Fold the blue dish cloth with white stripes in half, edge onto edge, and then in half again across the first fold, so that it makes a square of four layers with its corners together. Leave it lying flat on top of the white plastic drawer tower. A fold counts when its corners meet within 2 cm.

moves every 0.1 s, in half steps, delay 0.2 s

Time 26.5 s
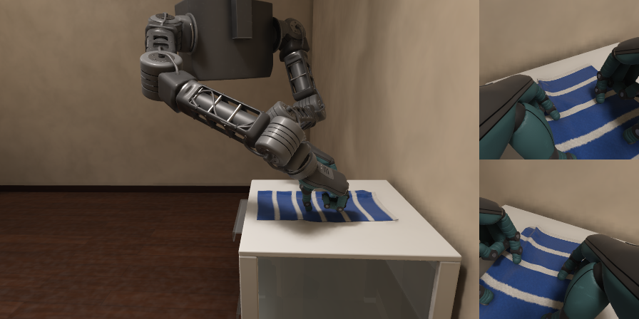C517 R544580418503593537599501490034t516512624i515579625m506544575r490540567e452504451 L548579439496592462401500510034t515487624i515420625m506456574r490460566e561542544

Rt499503500i499503500
hold
Ri499503501
Ri499503501
Rt498504501
Rt498503500i499504500 Lt499500500
Ri499505500 L499510504502500501500
R496512505 Li499501499
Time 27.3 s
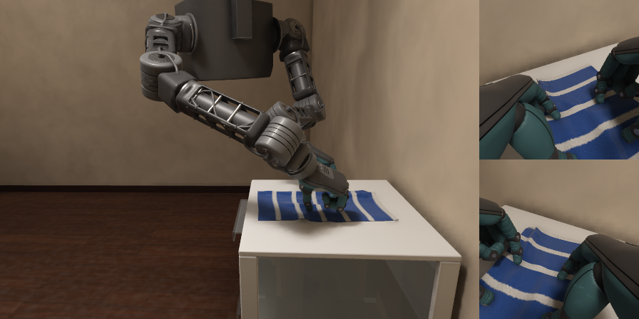C517 R544580418503593537599500490033t516513625i515579626m506544575r490540567e452504451 L548579439496592462400500510034t515487624i515420626m506456574r490460566e561542544

hold
R498512506t497502500
L501510504
Ri498504500 L501510504501500498500
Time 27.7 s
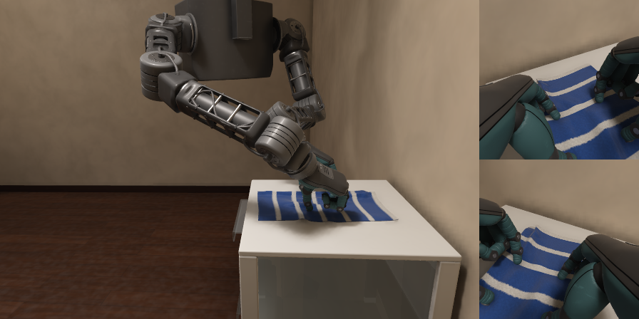C517 R544580418503593537599501490033t516514624i515580625m506544575r490540567e452504451 L548579439496593462400500510033t515486624i515420625m506456574r490460566e561542544

hold
Li500501501
R496512505
Ri499503500
hold
Rt497501500 L501512504502500501500
Li501499500
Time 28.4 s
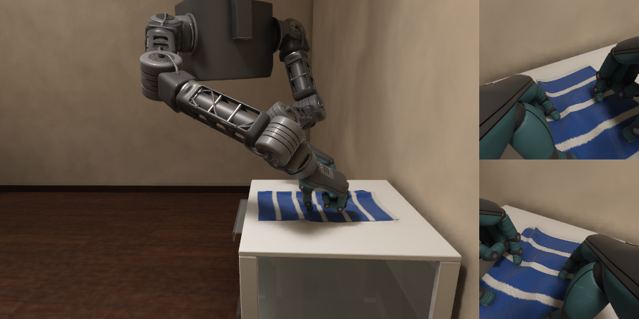C517 R544580419503593537599501490033t515514625i514581625m506544575r490540567e452504451 L548579439497592462401500510033t515487624i515420626m506456574r490460566e561542544

Ri500502500 L501510504501500503500
hold
L501512503t498501501
R496512505500500500500
Rt497500499 Li499499500
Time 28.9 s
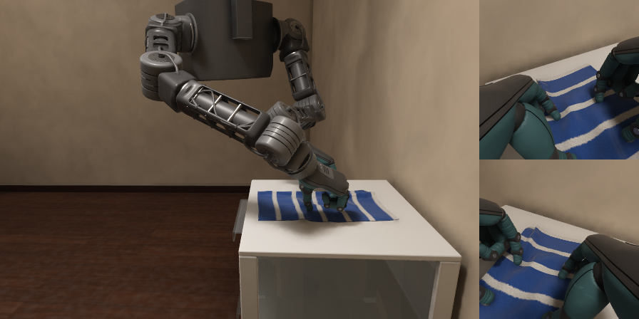C517 R544580419503593537599501490033t515514625i515581625m506544575r490540567e452504451 L548579439496592462401500510033t515487624i516420625m506456574r490460566e561542544

hold
Ri500501500 Lt499501500
hold
R496512505t499505500i500496500 Lt500496499i500505500
Rt500505500i500495500
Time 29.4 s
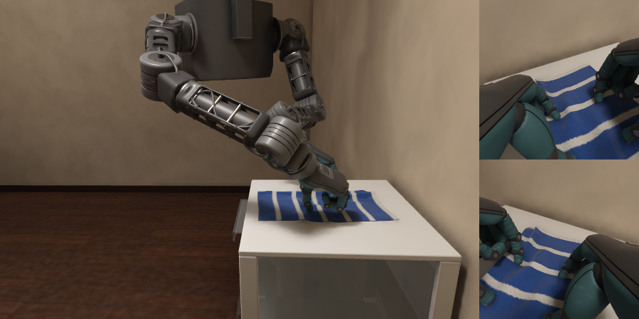C517 R544580419503593537599500490034t515513624i515581625m506544575r490540567e452504451 L548578439495592462401499510033t514487625i515420625m506456574r490460566e561542544

hold
R496514507t500504500i500495500 L498512506t500495500i500505500
Rt500504500i500495500 Li500505500
Rt499500500 Lt500496500
Rt499498500i500495500 Lt500496500i500505500
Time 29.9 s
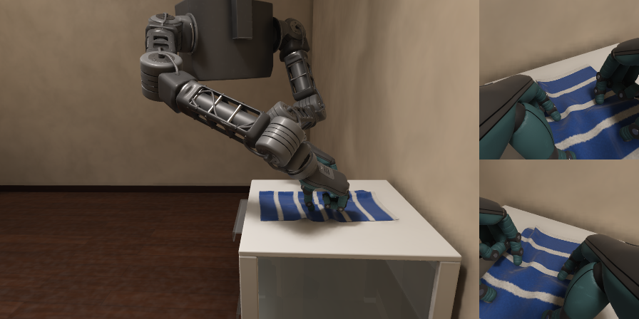C517 R544580418504593537599500490029t516517624i515578625m506544575r490540567e452504451 L549579439496592462401500510029t515484624i515422626m506456574r490460566e561542544

Lt500496500i500505500
Ri500495500 L496514505t499496500i499505500
Rt499499500i499500500 L496514505t499496500i499506500
Rt500510499i501491498m500500498r500500498 Lt499496500
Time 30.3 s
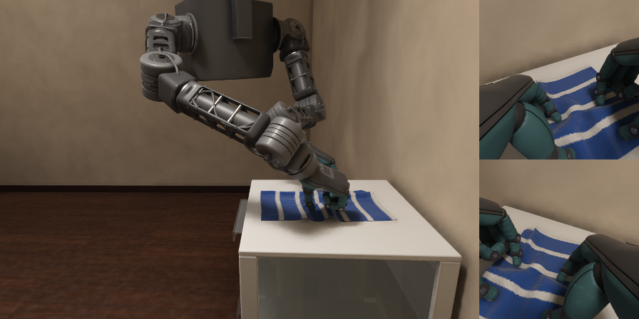C517 R544580418504593537599500490027t516517624i516575625m506544575r490540567e452505451 L549579439496592462401500510025t516480624i515424626m506456574r490460566e561542544

Rt501522496i502480495m500500497r500500497 Lt499496500i500507500
Rt502532492i504470490 L496514507t499495500i500508499
R496512507t501528492i503475492m500500497r500500497 Lt499495500i500509499
R498508506t500518494i502484494m500500497r500500497 Lt499495500i500508499
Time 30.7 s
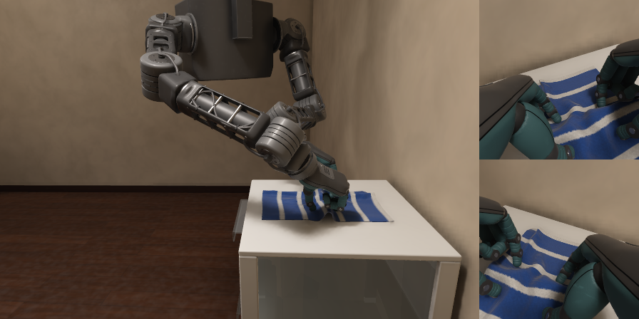C517 R544580419503593537599500490016t517523623i516566624m506544573r490540565e452505452 L549578439496592462401500510020t516476625i515425626m506456574r490460566e561542544

R499508504t500516495m500500497 Lt499495500i500506500
R498510506t500517493i502484493m500500497r500500497 L501512504t499495500i500505500
R498512506t500519493i502483493m500500497 Lt499495500i500505500
Rt500519492i502482492m500500497r500501497 Lt499495500i500506500
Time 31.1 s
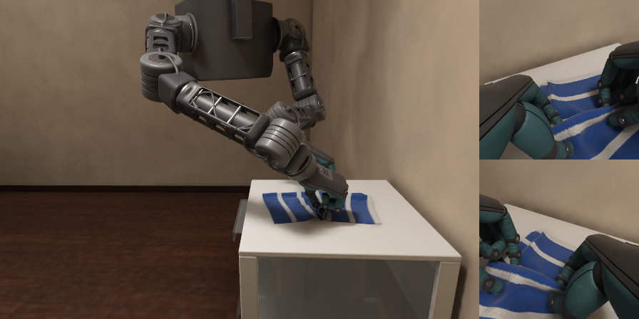C517 R544581419503593537599501490000t518538621i519553621m506544570r490540561e452505452 L548579439496592462401499510012t516472625i515433625m506456574r490460566e561542544

R496514505t501521491i504480491m500500497r500501497 Lt498494500i500506500
Rt501522491m500500497 Lt498494500i500506500
Ri503480490r500501498 L498514506t499494499i501507499
R494514505t501523491i504479490m500501498 Lt499493499i501507500
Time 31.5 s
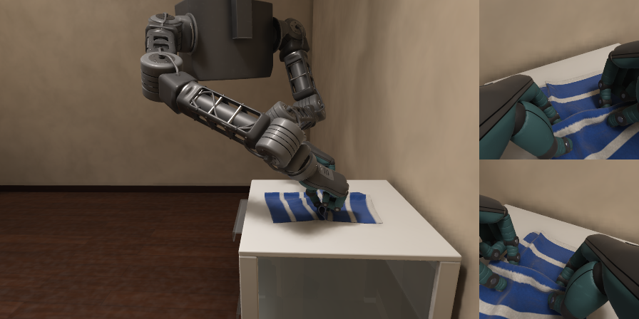C517 R544581419503593537599501490000t518538621i518553622m506544566r490541558e452505452 L548578439496592462401499510004t516467625i515438626m506456574r490460566e561542544

Rt501523490r500501499 Lt499493499i501506500
Rt501524490i504478489r500501499 L503512505i500505500
R494514505 Lt498498499
Ri504478489 Lt499487496i502513496m500501499r500500499
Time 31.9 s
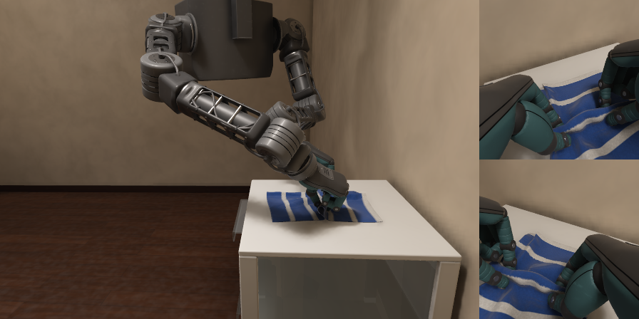C517 R544580419503593537599501490000t517538622i517553623m506545563r490542556e452505452 L548579439495592462401499510000t517462625i516445626m506456574r490460566e561542544

Lt501475490i505525489m500500497r500500497
R494512505t501525489i504477488 Lt502465483i507533482
Li507533482m500500497r500500497
Lm500500497r500500497
